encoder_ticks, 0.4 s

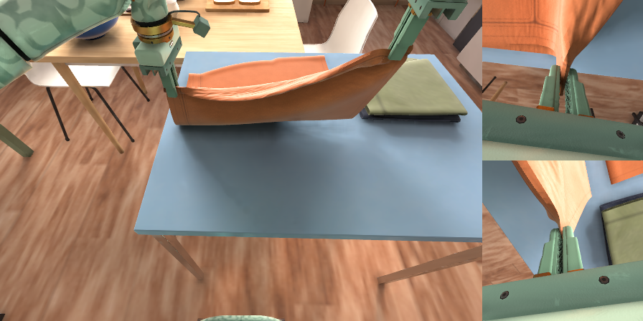R joints 124 43 -97 85 -119 123 -83, 564 -265 261, 1 -2 -100, 99 -14 1, 3. L joints 100 24 -81 72 -136 119 -91, 615 155 140, 1 0 -100, -99 13 -1, 9. Torso joints 231. Base. Head 0 55. Camera 185 0 474, 57 0 -82, 0 -100 0
3462,2532,944,3010,694,3450,1107,3,3182,2324,1131,2862,504,3397,1016,9,231,0,0,2048,2048,2674

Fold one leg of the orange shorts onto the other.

3462,2531,943,3009,694,3451,1107,0,3182,2324,1131,2860,504,3397,1015,7,231,22,-22,2068,2048,2674
